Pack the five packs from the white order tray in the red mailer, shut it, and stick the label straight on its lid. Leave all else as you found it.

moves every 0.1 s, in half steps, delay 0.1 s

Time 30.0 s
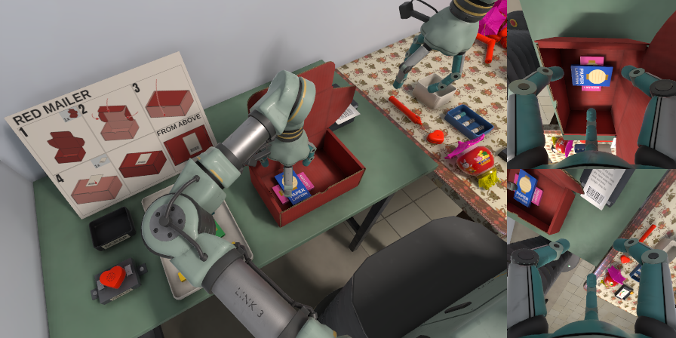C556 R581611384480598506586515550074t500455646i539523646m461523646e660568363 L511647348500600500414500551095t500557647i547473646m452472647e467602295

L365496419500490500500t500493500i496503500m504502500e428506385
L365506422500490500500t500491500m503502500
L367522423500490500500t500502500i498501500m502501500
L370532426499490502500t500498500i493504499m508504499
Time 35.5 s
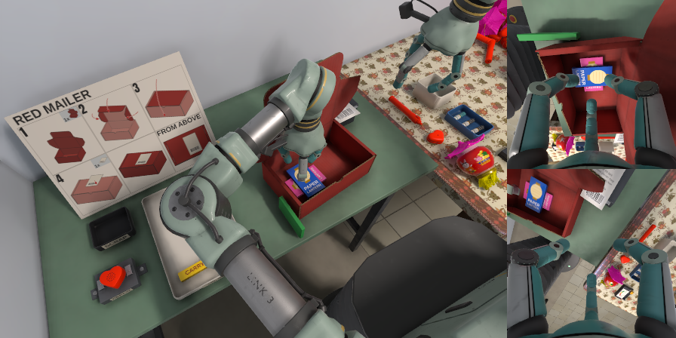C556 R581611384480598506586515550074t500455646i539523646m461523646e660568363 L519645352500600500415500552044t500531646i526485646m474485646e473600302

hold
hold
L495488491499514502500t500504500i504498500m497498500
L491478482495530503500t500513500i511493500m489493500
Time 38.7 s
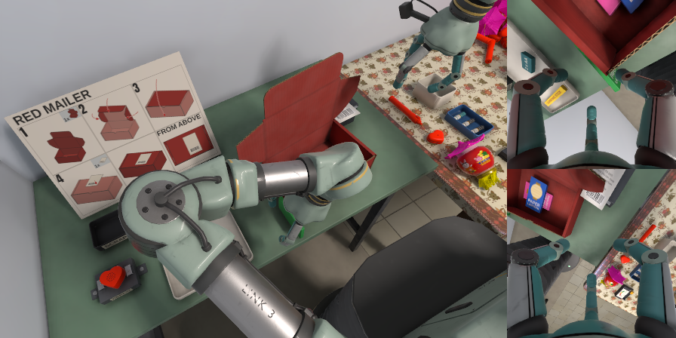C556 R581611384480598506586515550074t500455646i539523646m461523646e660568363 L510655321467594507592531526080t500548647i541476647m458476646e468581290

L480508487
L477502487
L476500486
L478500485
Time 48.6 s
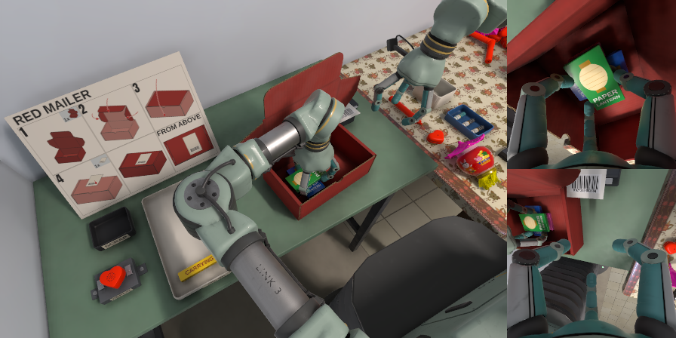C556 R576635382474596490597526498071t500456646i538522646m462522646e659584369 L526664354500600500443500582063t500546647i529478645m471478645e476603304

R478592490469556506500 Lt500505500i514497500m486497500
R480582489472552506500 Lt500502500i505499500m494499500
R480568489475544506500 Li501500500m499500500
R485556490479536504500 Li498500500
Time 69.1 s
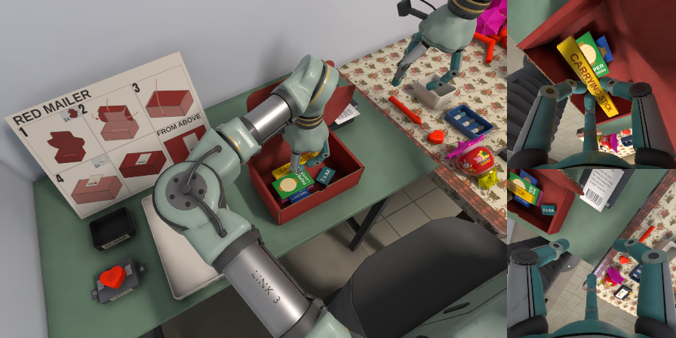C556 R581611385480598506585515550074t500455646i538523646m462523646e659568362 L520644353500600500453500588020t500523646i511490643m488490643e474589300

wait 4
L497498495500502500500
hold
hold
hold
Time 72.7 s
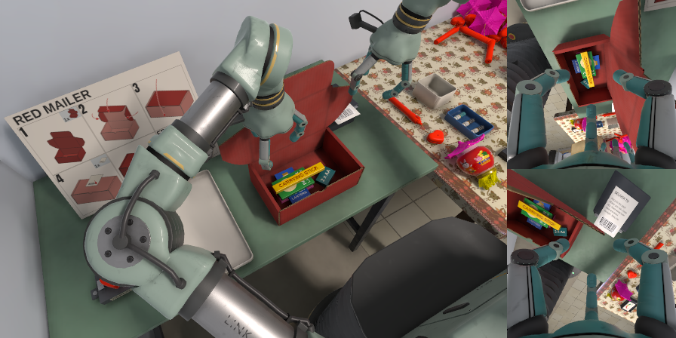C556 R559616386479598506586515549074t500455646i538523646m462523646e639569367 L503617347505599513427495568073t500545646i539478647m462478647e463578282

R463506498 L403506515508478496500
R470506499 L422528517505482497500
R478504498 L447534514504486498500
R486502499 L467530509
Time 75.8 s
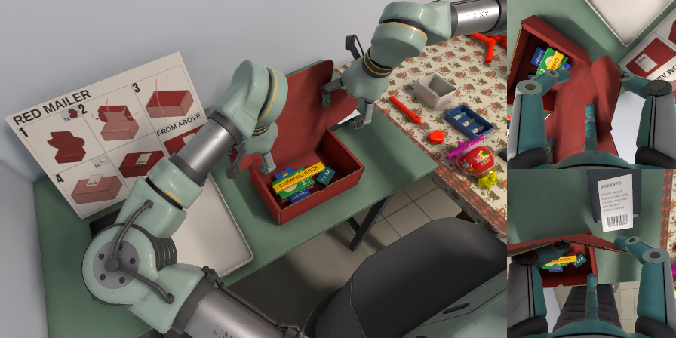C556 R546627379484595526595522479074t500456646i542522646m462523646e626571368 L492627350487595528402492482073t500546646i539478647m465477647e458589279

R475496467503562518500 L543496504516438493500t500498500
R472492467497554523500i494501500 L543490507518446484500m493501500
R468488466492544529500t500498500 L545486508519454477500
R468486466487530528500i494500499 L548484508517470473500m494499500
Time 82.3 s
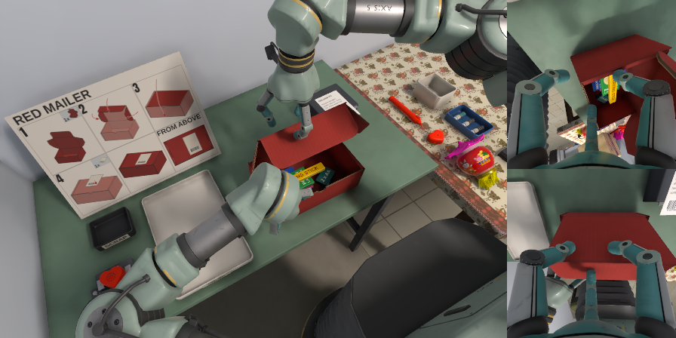C556 R512617360497600501600503494057t500464647i531518646m468518646e584567351 L507651330510592538430479568074t500544647i539477647m460478647e449610263

R496532515513500503500t500506498i493496498m509495498
R497530513513500506500 Lm503496500
R496524512512500507500
R499518507
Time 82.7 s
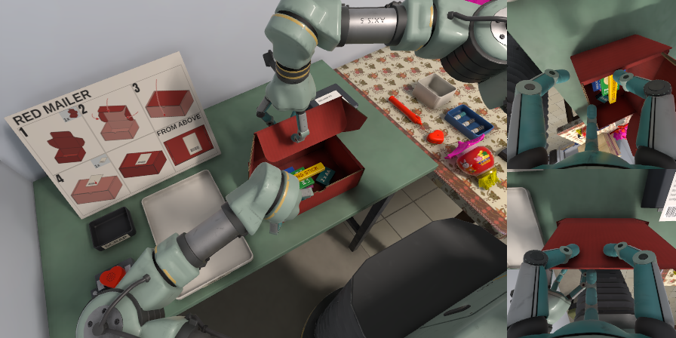C556 R512622362497600507600504494043t500471645i525514645m473515645e583569351 L507651330510592538429480568074t500544646i539477647m461478646e449610263

Lt500502501
Lt500503501
R499502504t500499500i500501500m501499500 Lm503496501
R499496504500500500500t500495501i504503501m497502501
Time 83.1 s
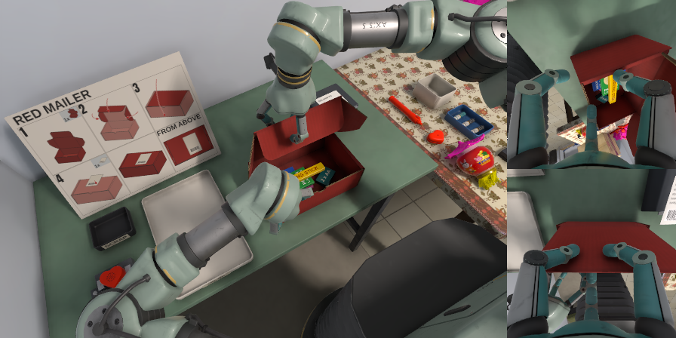C556 R511623363495599509600505494042t500471645i525514645m474515645e584570352 L507651330510592538429480568074t500544646i539477647m461478646e449610263

R499490507t500488502i511507502m490506502
R501482506499500502500t500486501i514508502m487507502
R502474504501500506500i512507501m489506501
R503462500504500511500t500494500i506504500m492504500
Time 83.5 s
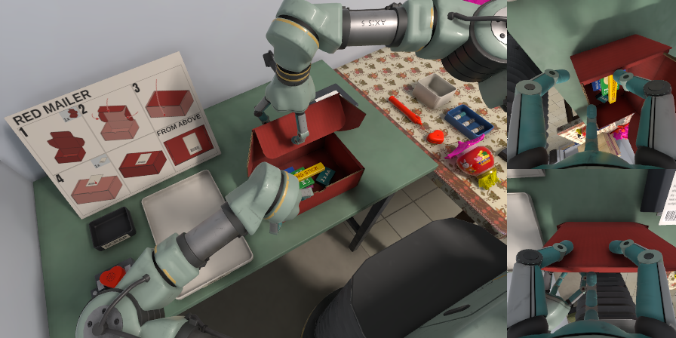C556 R511622363495600509600505494066t500459646i535520647m464521646e584569352 L507651330511592538429480568074t500545647i539477647m461478647e449610263

R506452499509500518500t500498500m495503500 L503510497
R506442502514500524500 L503502497
R504432508516502531500m499500501 L499492494
R502418520517504539500m501499501e564484526 L489476481
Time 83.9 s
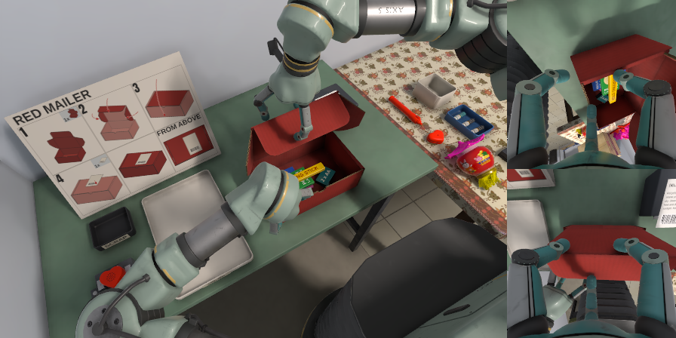C556 R511616363488599512599512494077t500455646i539523647m458524646e588566353 L507651330511592538429480568074t500545647i539477647m461478647e449610263

R501410524516504541500 L474460466m503496500
R510408523511504532500m503498500 L449446449t500499500m500501500
R522418518502504520500t500505500i496497500m504498500 L436442443497496497500t500495500i496503500m503506500
R535440518488508511500m504498499 L447436455488484486500
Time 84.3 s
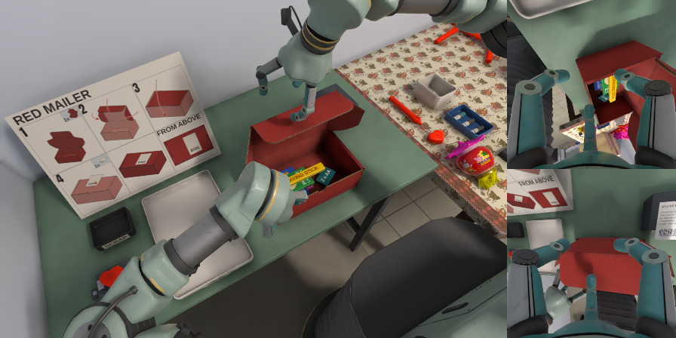C556 R511604367470593520595532494076t500455646i539523646m459524647e598563356 L504647326511593536429481568075t500547647i539477647m463474647e447607258

R546464522472514509500t500505500i496497500m505498499 L468430476480472474500t500494500i496503500
R559486529461518510500i497498500m505498500 L488420496472462465500t500497499i497502499m503503499
R565496534454520512500t500501500i499500500m501499500 L498416509469456459500i499500500m501501500
R568500534452522512500t500505499i494497499m505497499 L501412511465452457500t500498500i499500500m500501500
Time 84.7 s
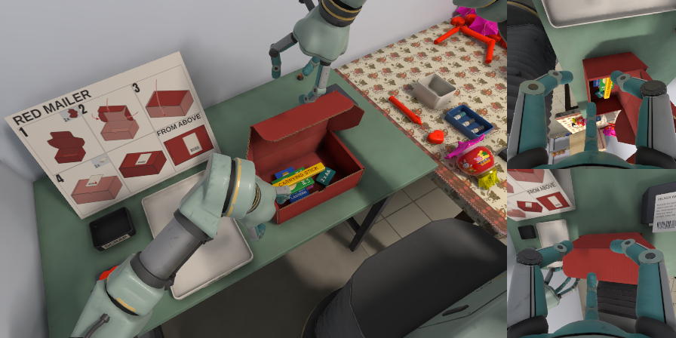C556 R517596371465593511592536483065t500461646i535520647m464521646e604562358 L497636321518594529419497559063t500540647i534481646m467480647e446603250

R567502531452522512500t500501500i499500500m501499500 L500412513465450457500t500499500
R567506528450522511500t500499500m501499500 L496412515464450456500
R567512528450522514500 L492414522467450455500
R566518530449522513500 L488420531467450455500
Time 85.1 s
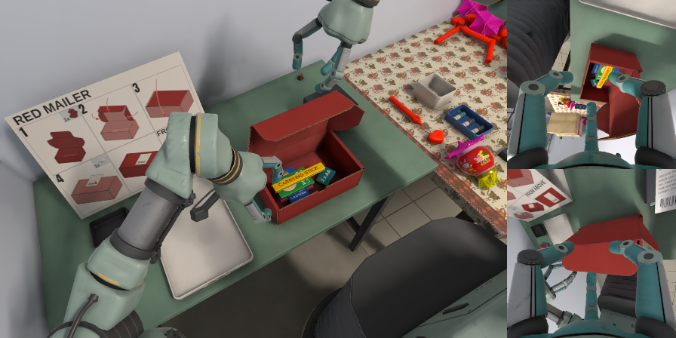C556 R527597375459591492586535464061t500462646i533519646m466520646e614568365 L497623323534592519410526534062t500539647i534480647m466481647e447599255

R566524530450522514500 L485426541467450455500
R563530530450522511500 L481436552465450457500
R560534528452522512500 L477450561465452457500
R558538526452522512500 L472466567465450457500
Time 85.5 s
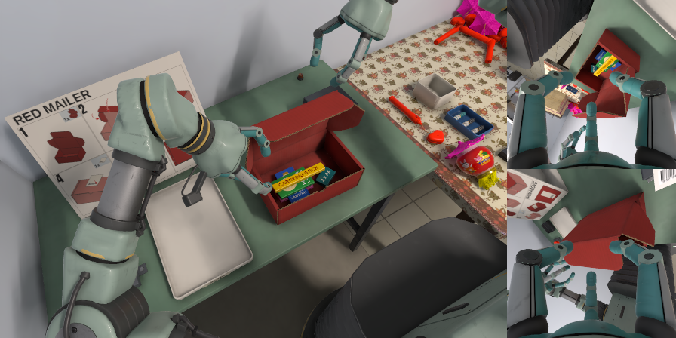C556 R536601379451583474578529445062t500461646i533519647m466519646e624577370 L494612329551585514414551503062t500539647i534480647m466481647e449596260

R555540524452522512500 L469482573467450455500
R549540522454520512500 L468498575467450455500
R543538520458518510500 L468508575468452456500
R537534514464516510500 L469516567470454461500
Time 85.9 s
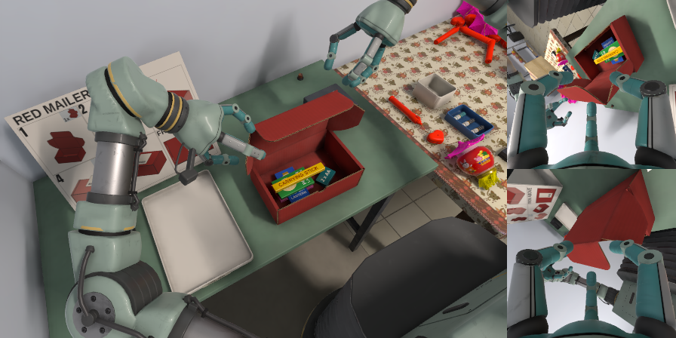C556 R543606383444573462571519432062t500461646i534519647m466519646e634589374 L490609339564575514429566475062t500539647i534480647m466481647e451597268

R531532512469514506500 L474520558472458465500
R527526509474512507500 L477522548477464468500
R522522508478510505500 L483520537482472475500
R517516504483508505500 L487514528487478482500
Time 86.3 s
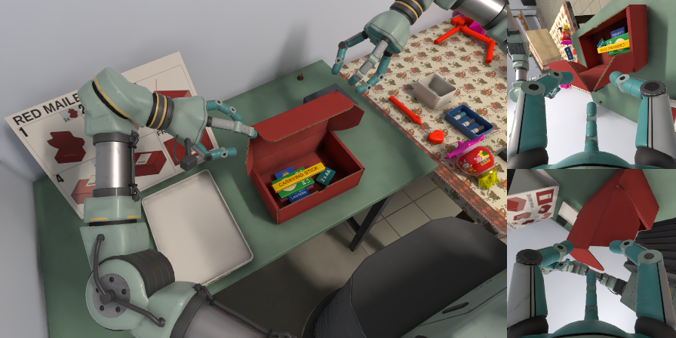C556 R548612385437562454564508423062t500461646i534519647m466519646e640597375 L486612350576562520454572448062t500539647i534480647m466481647e453602273

R513512503487506503500 L492508519490484487500
L497504510
hold
hold
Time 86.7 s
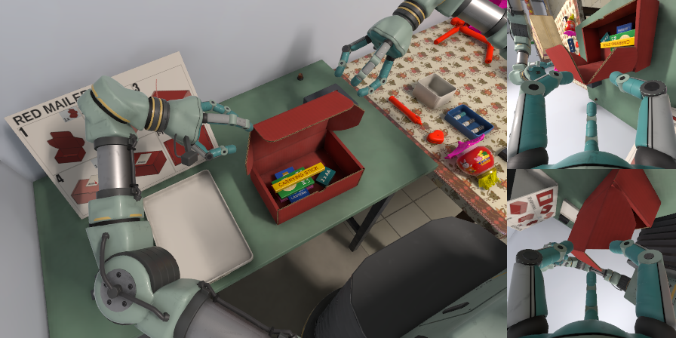C556 R550614386434558452561504421062t500461646i534519647m466519646e643601375 L484613353578558523464572441062t500539647i534480647m466481647e454605275

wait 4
R500498497
hold
hold
hold
R489504491497502500500 L512504504498500499500
R477510487494504501500 L522512510497498495500
R468514479488506498500 L533516514492496491500
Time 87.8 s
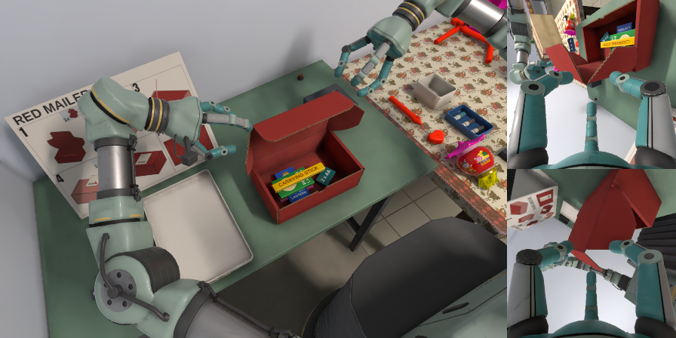C556 R549614386434558452561503421062t500461646i534519647m466519646e643602375 L484613353578558523464572441062t500539647i534480647m466481647e454605275

R466514478484510497500 L536516513489492488500
R470512476477512497500 L537512509484490485500
R473508476475514496500 L536508506483486483500
R475506477479512494500 L535506505482488488500
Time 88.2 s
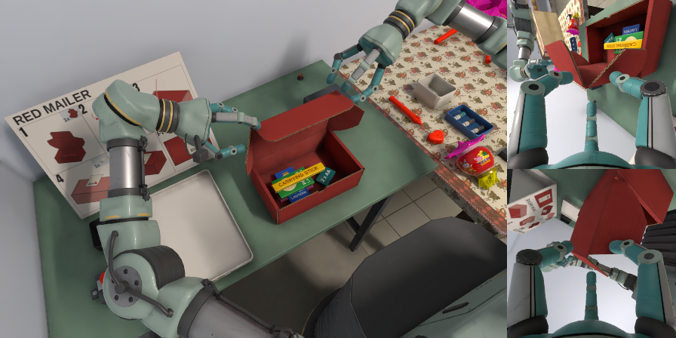C556 R544616383433555450558497418062t500461646i534519647m466519646e641605376 L489616356580555523470571436062t500539647i534480647m466481647e455608277

R475502480488508490500 L532502505485490496500
R477500481500504487500 L531500507489496507500t500499500
R484500479510500485500 L530500504493502518500
R491502470528492481500 L535502492502510532500
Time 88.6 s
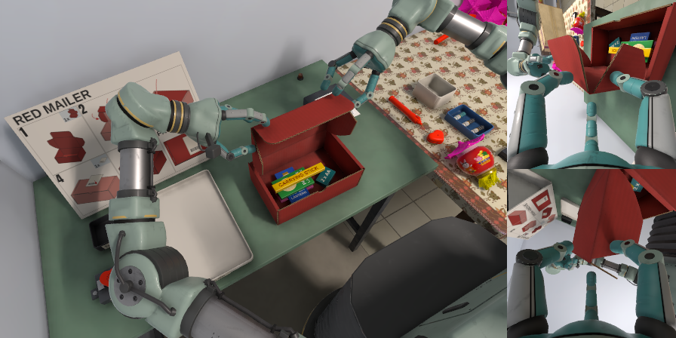C556 R540617380433554449553487416063t500461646i534520646m466519646e638606376 L493617357581554523477566429063t500540647i534480647m466481647e455611278

R498508458543484478500i499499500 L539506480510518549500
R503512446557476477500 L543512465516522559500t500498500
R506518438561474475500 L545516457520524565500
R506522438561480475500 L543524453518520563500
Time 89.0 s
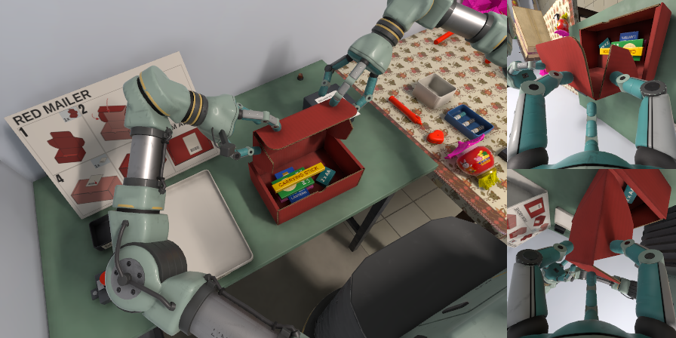C556 R539618376440566455556494417063t500461646i534520646m466519646e636599376 L497618356572566519462562431063t500539647i534480647m466481647e456605279

R508526442560486474500 L541528456517514562500i500501500
R508532445557494474500 L538534459514506560500
R510540449554500474500i498499500 L534540461512500558500
R510546452553506476500 L533548462513496557500
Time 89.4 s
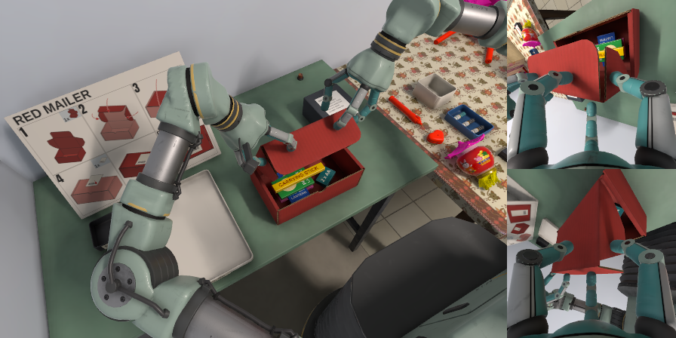C556 R541623368455585473565511425063t500461646i535520647m466519646e635590374 L503622349549585520436550441063t500539647i534480647m466481647e454600276

R510550456549508478500i497499500 L529550464513494554500t500498500i499501500
R508538468537506483500 L520540475510494539500
hold
Rm501499501 L505508497
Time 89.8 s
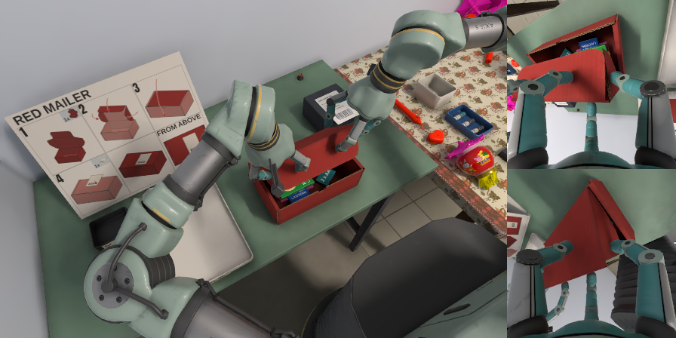C556 R543631361467594502566524429064t500461646i535520647m465520646e631583372 L507631343518594527424531443063t500539647i535480646m466481647e455597275

Ri496498500m502499501 Li498501500
L503500500
R501500498 Li497501500
R500502497503500500500 L504500498500500503500
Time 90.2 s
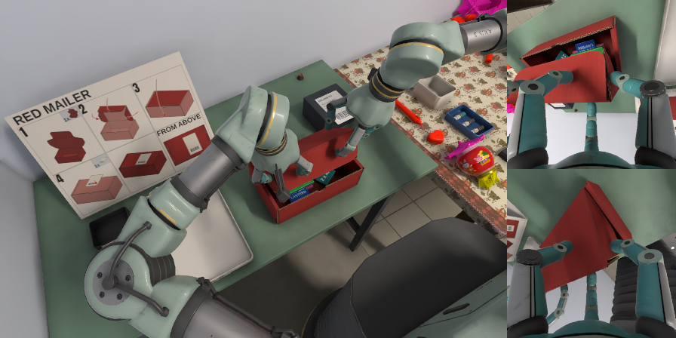C556 R543632360469595505566525429063t500461646i535519647m465520647e630581372 L508632343515595528423529443063t500539647i535481647m466481647e455597276

R500516490513502490500 L508514493499498517500t500498499
R501530483525504482500i496499499 L514528488499496533500
R504540480533506478500m502498499 L517540485501492540500
R505542481535508479500i495499499 L515542484504490539500i497500500
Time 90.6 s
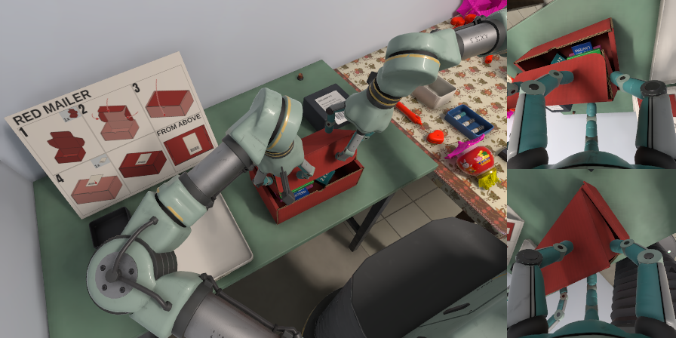C556 R543634359474596512567527430063t500461646i534519647m466520647e627580372 L508634342506596528422522442063t500540646i534481647m466481647e456595277

R507544482530510488500 L511544486509490530500t500497500
R508544483524510496500t500499500i496500499m501499499 L510544485511490522500t500498500i498499500m499499500
R510542485517506501500i497501499 L507542485513496513500
R510538485510500500500t500497501i500502500m498500500 L505538484507500508500t500501500i501498500m497498500
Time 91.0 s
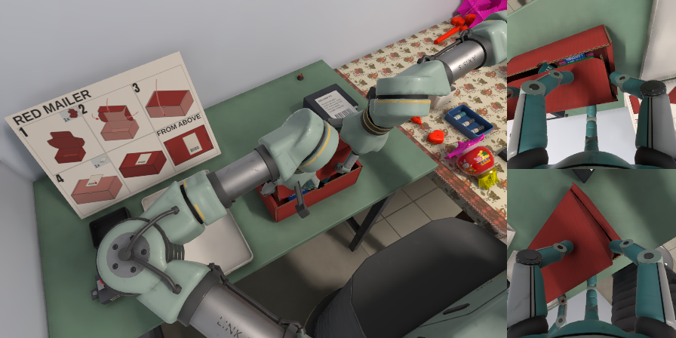C556 R544640357481595527566532432062t500461646i534518647m467520646e619576369 L509640340490595531422512439063t500539647i534481647m466480647e459593282

R513528487497492495500t500497500i500503500m497500500 L504528483494508501500t500502500i501497500
R513520490484486487500t500495500i502504500m495501500 L501520483480514496500t500503500i502497500m498499500
R516516493475482480500t500494500i503504500m495502500 L499514482468520492500t500504499i503496499m497498499
R518516494470478476500t500494500i505502500m495502500 L497514482462522490500t500505500i504497500
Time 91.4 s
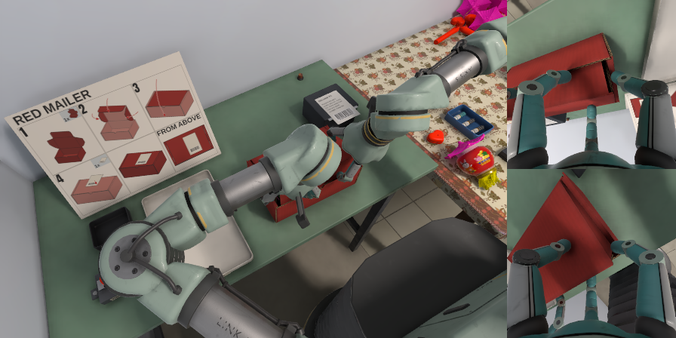C556 R546646355482594528568532434068t500457646i535521647m463521646e618579370 L510645338488594532420510441070t500542647i537478647m461478647e458596281

R518516494469476475500t500494500i506502500m496503500 L497518482459522490500t500505500i505498500m497498500
R517516495469478478500t500494500i506501500m497503500 L495518483462522490500t500505500i504499500m498498500
R514516496472480480500t500494500i505501500m497502500 L497518487465520492500t500504500i504499500m499498500
R511514499477484484500t500499500i503501500 L498516490472518493500
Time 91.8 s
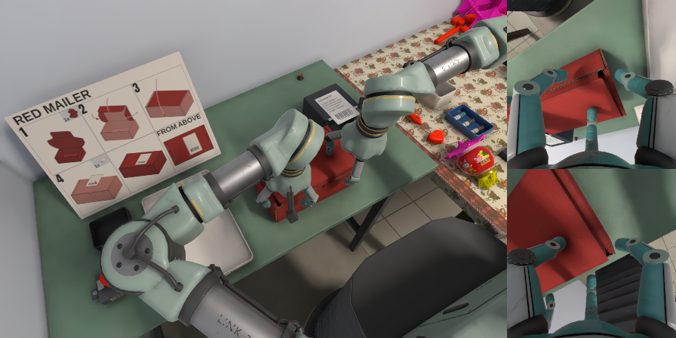C556 R549649354493599509579511440082t500449646i541524647m458524646e619581371 L509649334497599511414503450084t500548646i541476647m454474646e458596282

R508510499484488487500t500502500 L498512493480512496500m503500500
R506506499 L498508496m504500501
Lm505501501
R503502497t500502500 Lm506501501
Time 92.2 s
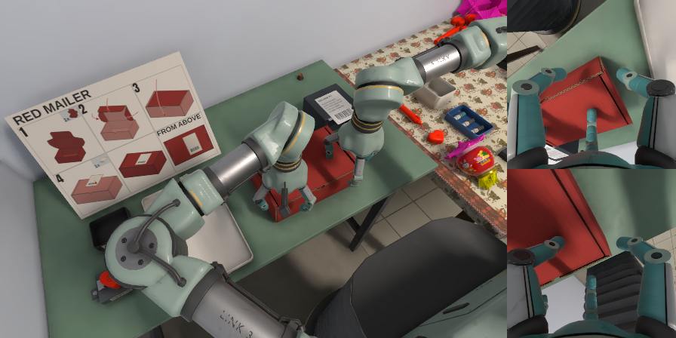C556 R550650354499600501583501444085t500448646i543525647m457525646e618583371 L508650334499600502410500455087t500550647i543475647m452473646e459596283

R503494497t500503500 L503496497m507502501
R503484497 L501486496m508502501
R510460500t500504500 L493462492m509502501
R518436507t500502500 L483440489m507502501
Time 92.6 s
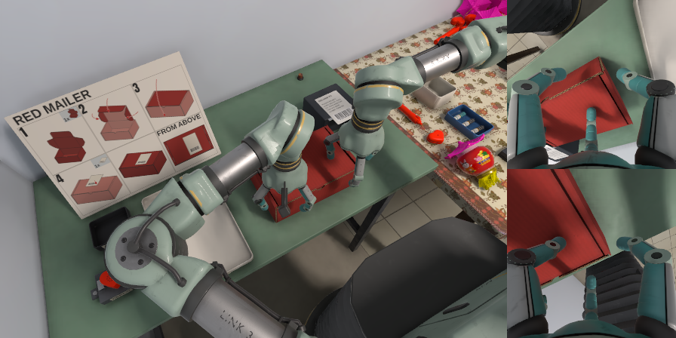C556 R550650354500600500583500445084t500450646i543525647m457525646e618583371 L508649333499600501410500456084t500550647i543475647m457474647e459596283

R531426512t500500501 L473426483m500501500
R539430516t500499500 L467430481m497500500
R533452514t500499500 L473450483
hold
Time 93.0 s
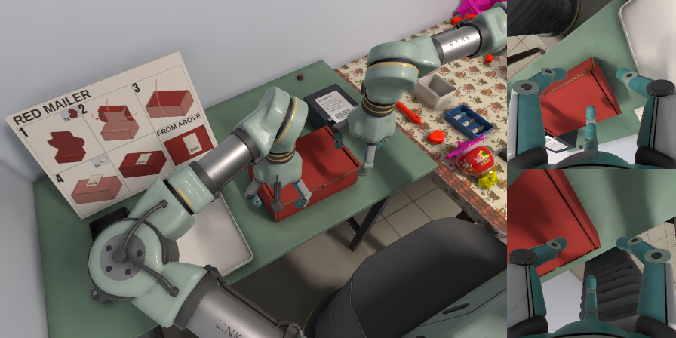C556 R553641356500600500583501445083t500451647i543525647m457525646e622577370 L505641331499600500410500456083t500550647i543475647m459475647e458590280

R510488503
Lm499500500
hold
hold
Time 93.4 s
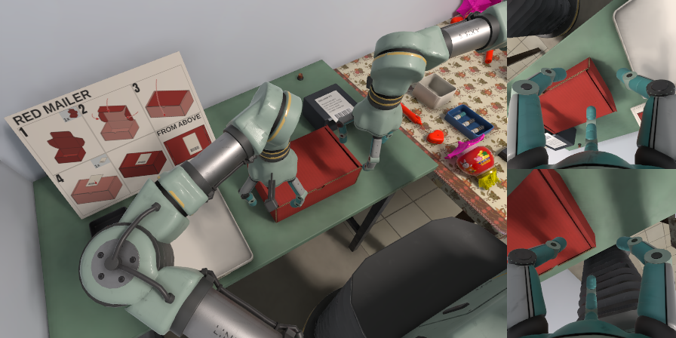C556 R556638357500600500583500445084t500450647i543525647m457525646e625575369 L503638330499600500410500456084t500550647i543475647m458475647e458588278

R505502504500498500500t500504500i496498500m504498500 L502498501504514501500t500496500i496502500m503502500
R507506511500494500500t500512500i489494500m511494500 L501498506506528502500t500488500i490506500m510506500
R509510518500490500500t500512500 L497498510510548503500t500488500i490506500m510506500
R509510520500488500500t500512500i490494500m510494500 L497498513513560506500t500488500i490506500m511506500
R510510523500488500500t500512500i490494500m510494500 L496498515515568507500t500488500i489506500m511506500
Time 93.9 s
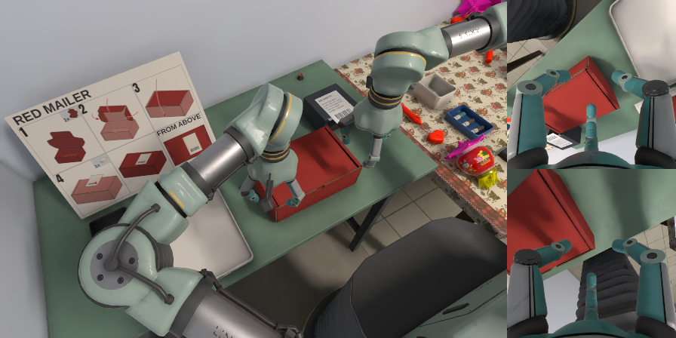C556 R556638358500600500584500447065t500460647i536520647m465520646e626575370 L502638331499600503406500466066t500540647i536479647m464479647e457588277

R510512523500486500500t500512500i490494500m510494500 L496498515517572508500t500488500i489506500m511507500
R511512524500484500500t500511500i489494500m510494500 L496498515517572508500t500488500i489506500m511507500
R511512524500482500500t500505500i495497500m504498500 L496498515517572508500t500490500i489506500m510506500
R511512524500482500500t500503500i495497500m504498500 L496500515517572508500t500496499i495503498m506503498
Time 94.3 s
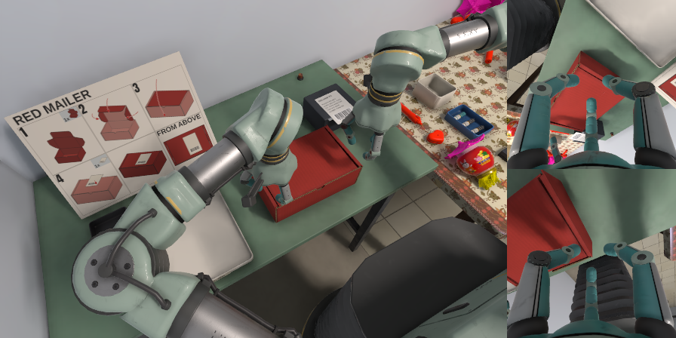C556 R557640361500600500588500452042t500472647i526515647m474515646e627577370 L502638334498599510400498497042t500528647i526485647m475486647e456587275

R510512526500482500500t500503499i497498499m503499499 L494500513518572507500t500497500i497502500m504502500
R511514527502482501500t500507498i492495497m508496497 L494500513518574507500t500497499i497502498m504502498
R511514527502480501500t500501499i498499499m502499499 L493500515518574507500t500493498i492505497m508505497
R510514526502480501500t500503499i495497498m505497499 L495498516517574508500t500499499i499501499m502501499
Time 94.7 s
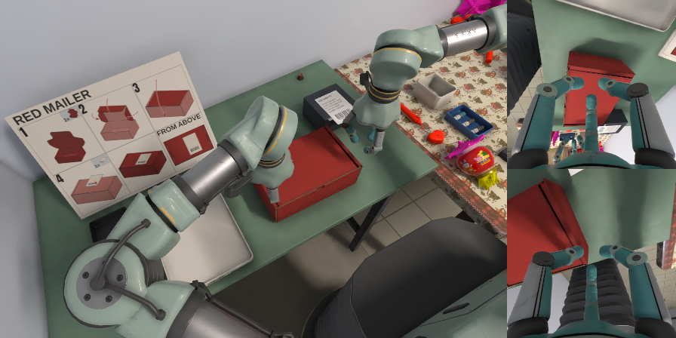C556 R559643366500600500592500461027t500479646i519510646m481511646e629578371 L501638337500598521408492538024t500520646i518490646m483490646e455588272

R510512526500480500500t500497502i503502502m498501502 L495498516517572508500t500497499i496502499m505503498
R509512528500480500500 L495498516517572508500t500503501i503498502m496498502
R507512529500480500500t500497501 L493500515518572507500t500502502
R506512528500480500500 L493500515518572507500e489512478
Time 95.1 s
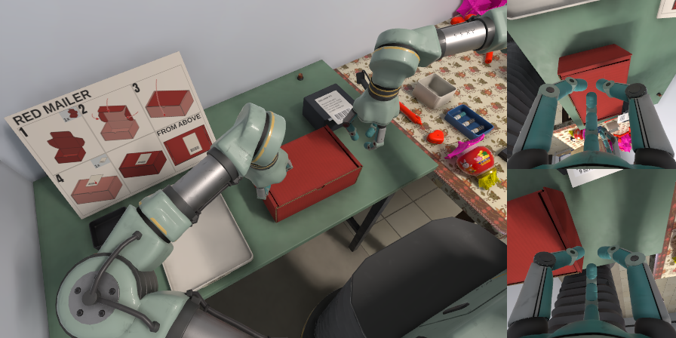C556 R560645370500600500596500471026t500479647i518510646m482511646e631579371 L500638340506596528430484569015t500517645i514492645m488493645e453590268

R506512528500480500500 L493500515518572507500t500501501
R506510528503482500500 L493498515517572508500
R506510528504482501500 L495498516517574508500
R506510528509484505500 L495498516517574508500
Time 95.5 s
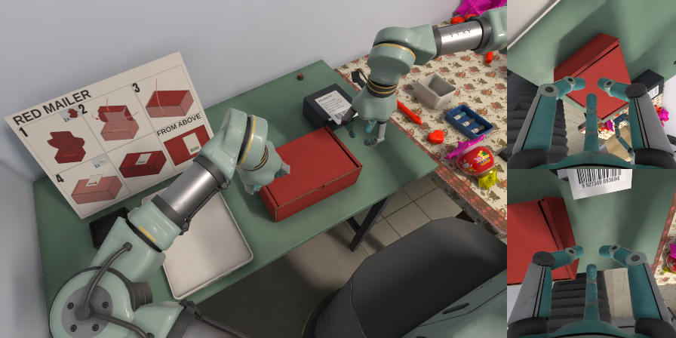C556 R561647375500600500598500482029t500477647i519511647m481511647e631580372 L499638342514593533461475589022t500519647i516490646m484491646e451591265

R506510528515484507500 L495498516518574507500
R506512525522486510500 L493498518518572507500
R506510525528486513500 L493500518518572507500
R504510524533488516500 L493500518517572508500
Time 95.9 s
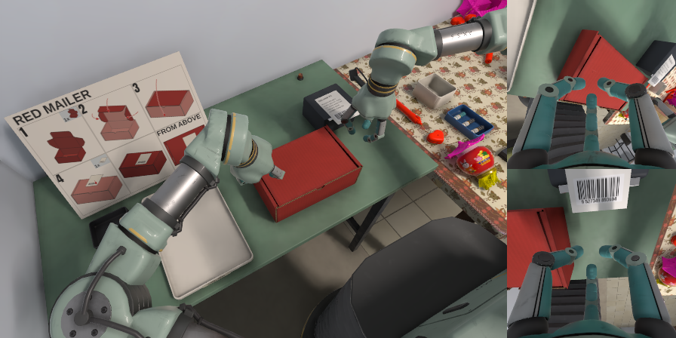C556 R561649380497600506599504490029t500477647i519511647m481511647e633581372 L498638345524591534499466594022t500519647i516490646m484491646e450594264

R504510524537490517500 L493500518517574508500
R504510524539492519500 L496498517517574508500
R504510521541496520500 L495498516518574507500
R502508517541498523500 L493498518518572507500
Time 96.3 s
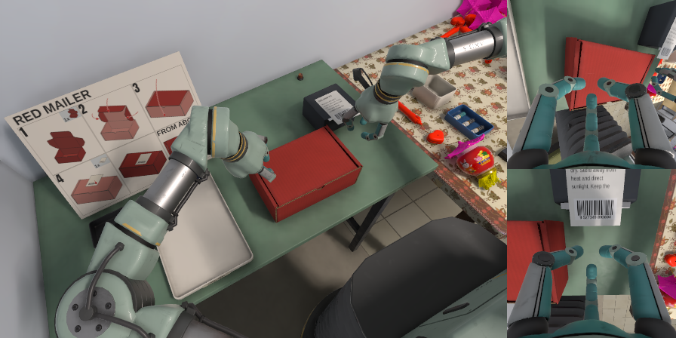C556 R561651384488596524599513498029t500477647i519511647m481511647e638582372 L497639348532590530535459584022t500519647i516490646m484491646e451595265

R502506514541500523500 L493498518518572507500
R501506511541500523500 L496498517517568508500
R501504511539500521500 L496498515515564507500
R501504508536500519500 L497498513513554506500
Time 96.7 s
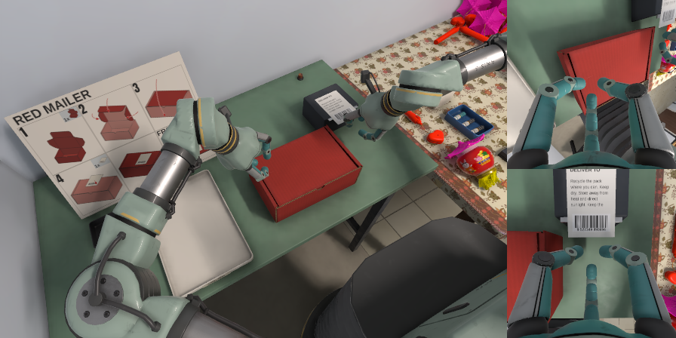C556 R561652388477587544597524502029t500477647i519511647m481511647e642584372 L496639351540588525564454561022t500519647i516490646m484491646e452596269

R501502506533500519500 L497498510510546503500
R501502506530500517500 L498498509507534503500
R500502503526500513500 L499498504506526502500
R500500503518500509500 L500498503
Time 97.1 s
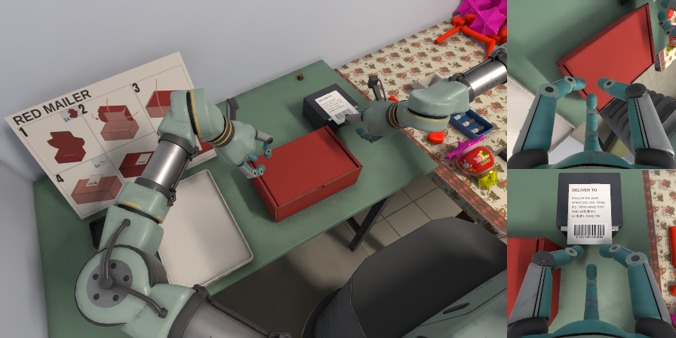C556 R561653389469575559594533508029t500477647i519511647m481511647e644587373 L495639352544588519579453539022t500519647i516490646m484491646e454595273

hold
hold
hold
hold
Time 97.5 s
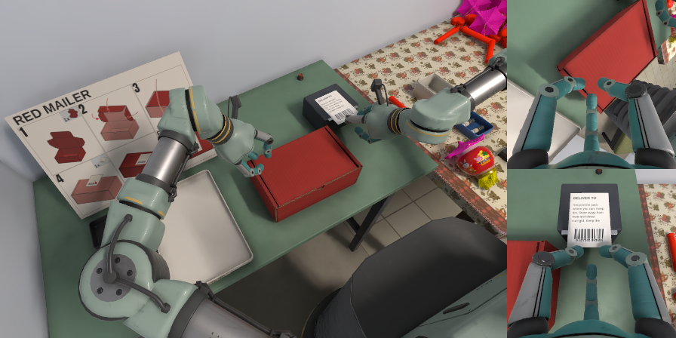C556 R561653390466569564593536510029t500477647i519511647m481511647e643589373 L495639353544588517582453533022t500519647i516490646m484491646e454595274

hold
R492498509
R484498523500498500500
R478498534
R478498536t500504500i496498500m504498500
